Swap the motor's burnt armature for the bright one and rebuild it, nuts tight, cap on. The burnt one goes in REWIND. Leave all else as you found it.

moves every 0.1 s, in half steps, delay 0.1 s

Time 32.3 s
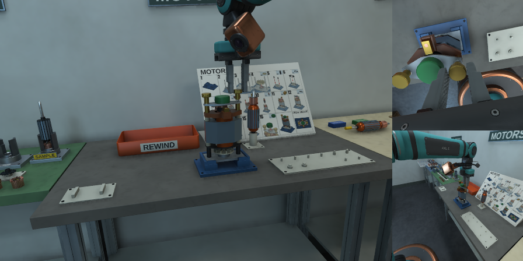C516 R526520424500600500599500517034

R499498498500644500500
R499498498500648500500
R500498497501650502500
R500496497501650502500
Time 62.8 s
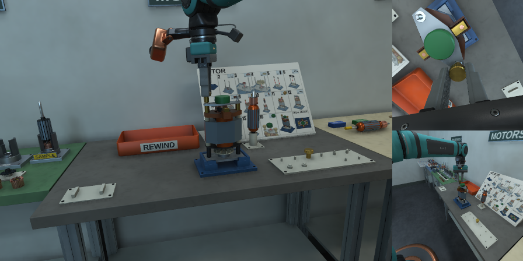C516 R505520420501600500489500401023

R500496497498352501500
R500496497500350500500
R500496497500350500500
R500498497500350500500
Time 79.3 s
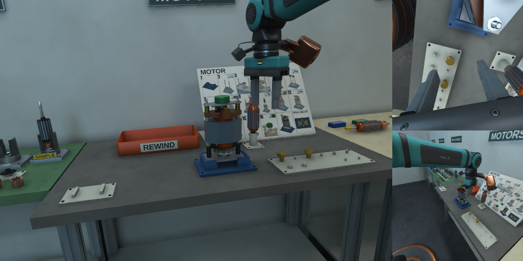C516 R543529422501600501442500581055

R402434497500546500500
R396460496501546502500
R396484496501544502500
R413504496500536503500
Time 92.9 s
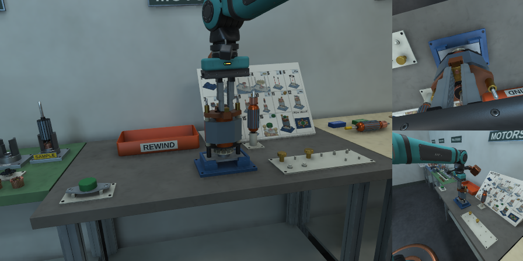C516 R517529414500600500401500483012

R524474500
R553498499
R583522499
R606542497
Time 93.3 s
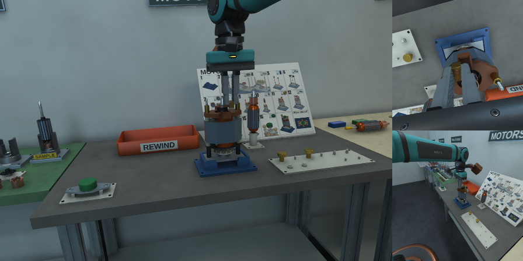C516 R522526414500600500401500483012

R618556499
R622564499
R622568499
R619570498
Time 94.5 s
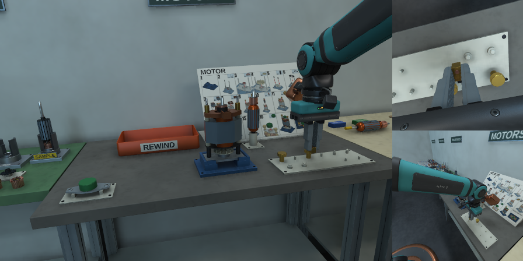C516 R574560414499600500401499483012

R523548498
R506526498
hold
hold
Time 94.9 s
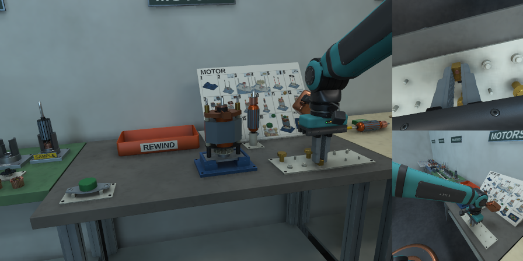C516 R580569414500600500401500483012

hold
R499500498500500500511
hold
hold
hold
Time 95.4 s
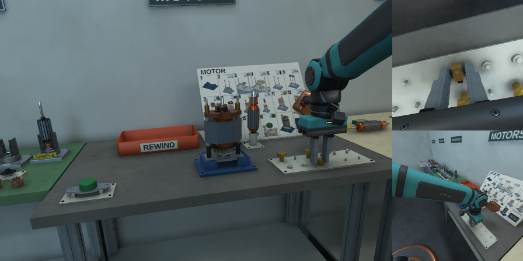C516 R580570414500600500401500483023

R500496497
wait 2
R500482500
R497464500502500499503
R488430501
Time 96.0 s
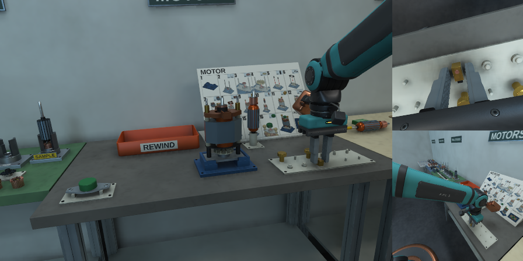C516 R580569414500600500401500483023

R475404503
R457386509
R441382513
R427384515
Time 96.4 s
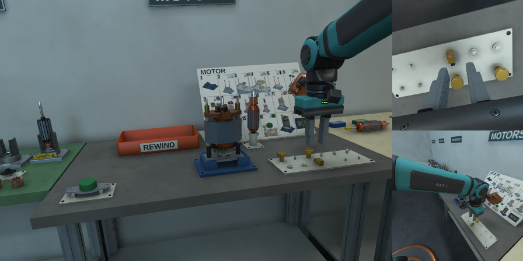C516 R577556415500600500401500483026

R417390518
R408396519
R402402521
R396410523
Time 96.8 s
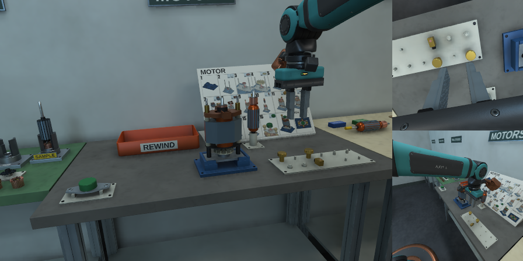C516 R563536418501600500401501483026

R391416524
R385426526
R381436526
R375450528
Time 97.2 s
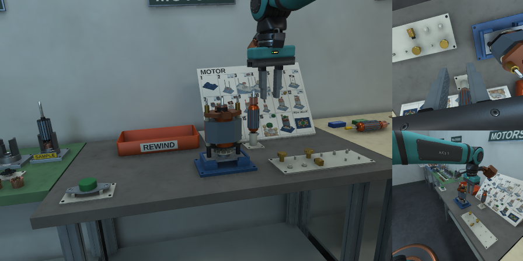C516 R547525422501600500401501483026

R373466529
R373492529
R382516528
R406530520
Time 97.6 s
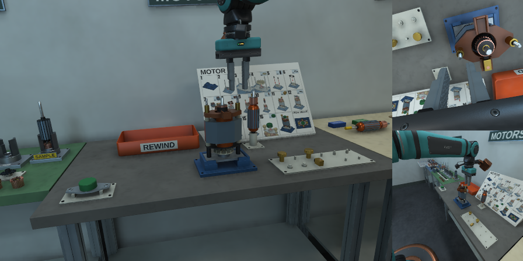C516 R525519428501600500401501483026

R438532513500498503500
R466522505
hold
hold
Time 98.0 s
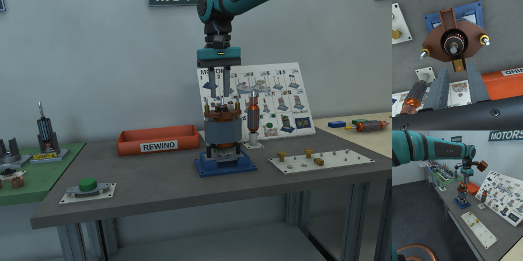C516 R515523430500600500402500482026

hold
hold
R502512499
R502522499
R502532499
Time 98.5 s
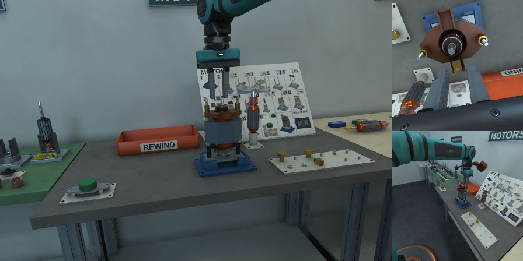C516 R514525430500600500402500482026

R502530499
R500520497
hold
R500502497
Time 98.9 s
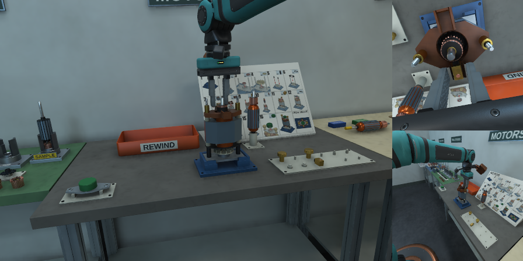C516 R514529430500600500402500482026

hold
R502498499500500500474
hold
hold
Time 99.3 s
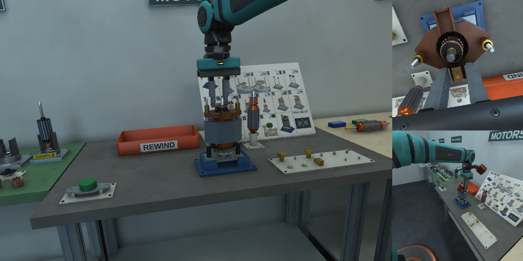C516 R514530430500600500402500482014

hold
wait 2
R500482497
R503464498
R512438496
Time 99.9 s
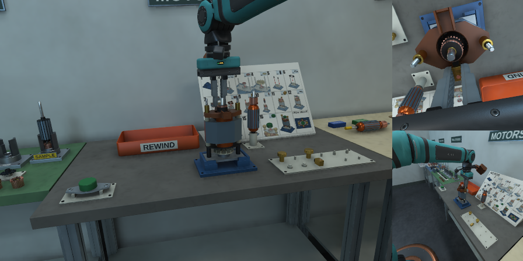C516 R514529430500600500402500482012

R525424494
R555434488
R585458481
R614492477
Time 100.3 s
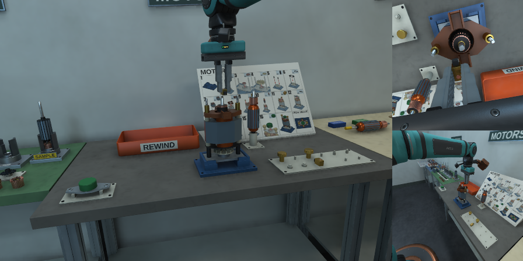C516 R517520430500600500402500482012

R629524474
R633548473
R632564474
R629574474
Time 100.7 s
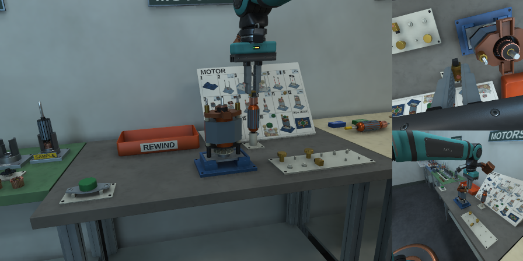C516 R539522425499600500402499482012

R626580476
R623584476502502499500
R620588475
R617592475
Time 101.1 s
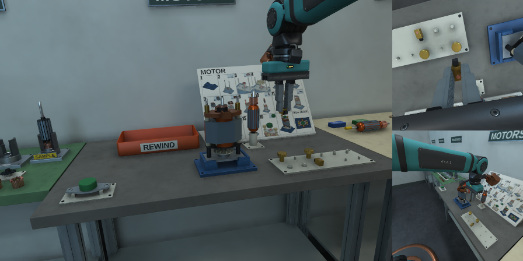C516 R559536422499600500402499483012

R616596476
R611598477
R607600477
R594600480
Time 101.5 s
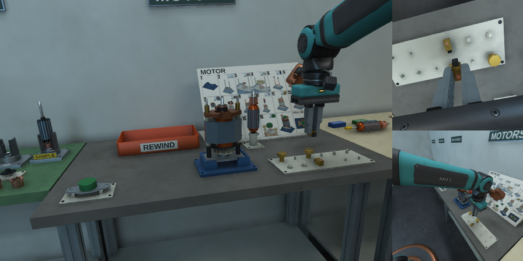C516 R576550419499600500401499483012

R579594483
R551576488
R527556493
R509532496
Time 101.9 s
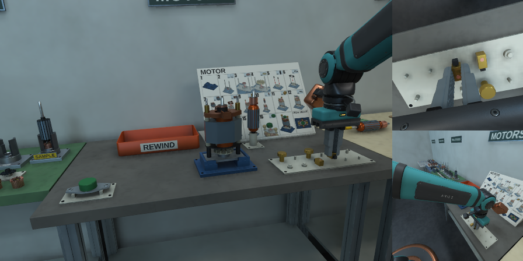C516 R590567416499600500401499483012

hold
hold
hold
R499500498500500500511
hold
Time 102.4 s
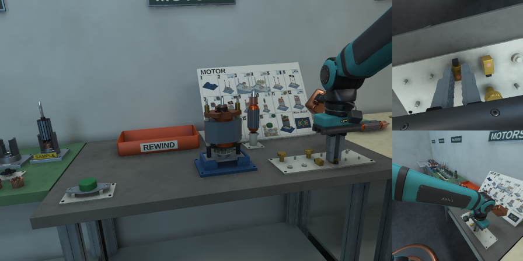C516 R590569416500600500401500483012

hold
hold
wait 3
R499480498
R496460498500500500516
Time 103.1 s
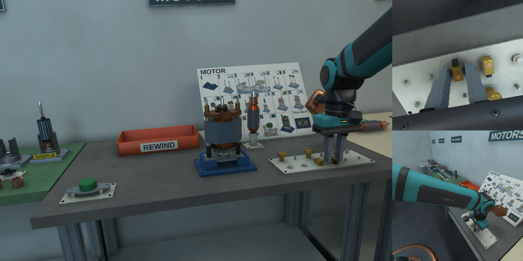C516 R590570416500600500401500483023

R480428500
R461404501
R438388503
R421386503
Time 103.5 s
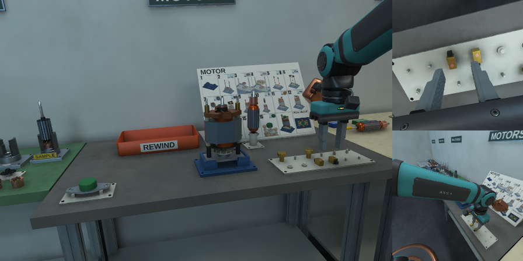C516 R587559416500600500401500483039

R407390505
R400394505
R394398507
R391404507
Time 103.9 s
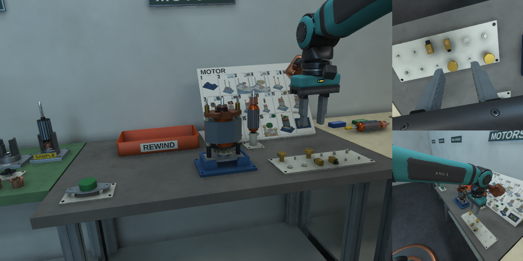C516 R575543417500600500401500483039

R385410508
R383416508
R377424507
R373430508
